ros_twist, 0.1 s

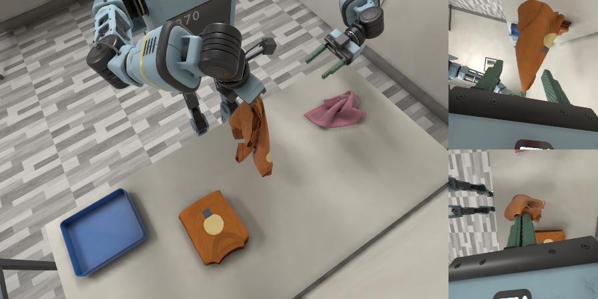R 549 -103 471, -5 34 -94, 98 18 1, 2. L 483 214 318, 0 -94 -35, 100 0 0, 70. Base. Camera 867 -329 999, -40 17 -90, 52 85 -7

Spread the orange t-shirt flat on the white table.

right_twist: {linear: {x: -0.045, y: 0.013, z: 0.069}, angular: {x: -0.11, y: -0.03, z: 0.37}}
right_gripper: {position: 0.001}
left_twist: {linear: {x: 0.001, y: -0.031, z: -0.106}, angular: {x: -0.22, y: 0.00, z: -0.07}}
left_gripper: {position: 0.070}
cmd_vel: {linear: {x: 0.000, y: 0.000}, angular: {z: 0.00}}
